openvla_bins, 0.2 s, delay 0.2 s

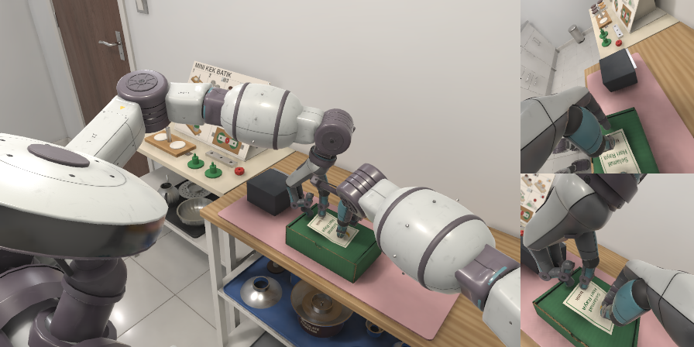R 212 141 1012, -17 77 62, 54 -45 71, 0, tips 22 48 153, 26 63 155, 9 54 90. L 144 98 1050, 29 88 36, 83 -5 -55, 4, tips 21 -40 153, 24 -76 155, 9 -54 93. Base. Camera 750, -1 -85 -53

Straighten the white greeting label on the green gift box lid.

128 128 128 128 128 128 0 129 130 128 129 126 128 128 128 127 129 128 128 128 128 128 10 128 128 128 128 128 128 128 128 128 128 128 128
